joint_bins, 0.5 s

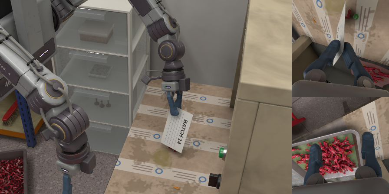R joints 151 6 -5 101 4 -49 -11, 414 -278 191, 0 0 -100, 0 100 0, 72. L joints 131 8 11 92 -11 -22 -2, 498 117 126, 28 -40 -87, 18 92 -36, 2. Torso joints 403. Base. Camera 806 -781 936, -32 71 -63, 91 42 1

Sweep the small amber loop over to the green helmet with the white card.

128 128 128 128 128 128 128 255 107 83 167 85 178 142 221 0 128 128 128 128
